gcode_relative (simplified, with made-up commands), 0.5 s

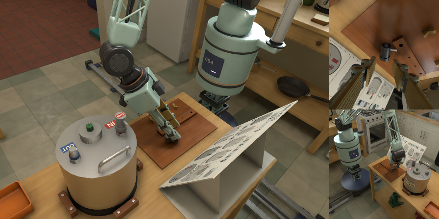R 633 214 75, -42 37 -83, -67 -74 0, 46. Camera 1094 581 720, -54 -49 -69, -73 68 9

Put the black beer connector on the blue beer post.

G91 G1 X-1.8 Y1.3 Z-9.1
